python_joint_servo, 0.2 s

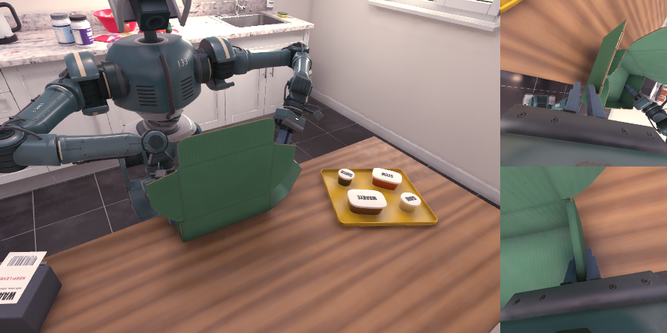R joints 88 39 -98 122 -126 81 -92, 457 -117 874, 48 -2 -88, -1 -100 2, 10. L joints 81 86 -82 126 -78 53 -132, 407 251 942, 35 -52 -78, 11 -80 59, 13. Torso joints 334. Base. Camera 1016 -241 1473, -67 42 -61, 51 86 3
right.servo_j([1.529, 0.672, -1.716, 2.122, -2.196, 1.421, -1.609])
right.gripper.move(0.010)
left.servo_j([1.418, 1.497, -1.433, 2.194, -1.364, 0.918, -2.297])
left.gripper.move(0.013)
torso.move(0.334)
base.move(0.000, 0.000, 0.000)

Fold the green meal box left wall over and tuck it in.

right.servo_j([1.513, 0.686, -1.733, 2.138, -2.251, 1.369, -1.633])
right.gripper.move(0.000)
left.servo_j([1.461, 1.400, -1.417, 2.225, -1.562, 0.875, -2.110])
left.gripper.move(0.025)
